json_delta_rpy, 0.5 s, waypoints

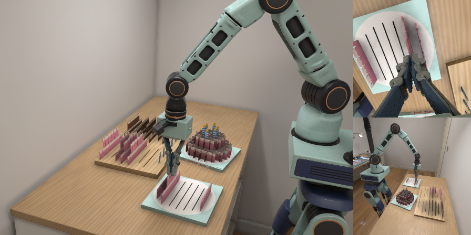R 454 177 100, 0 -1 -100, 100 -9 0, 1. Base. Camera 206 1111 669, 23 -90 -37, -96 -28 6

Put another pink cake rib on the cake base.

{"arm": {"position": {"x": 0.0, "y": 0.0, "z": 3.5}, "grip": 0.12}, "base": {"forward": 0.1, "left": -0.1, "turn_left": 0.0}}
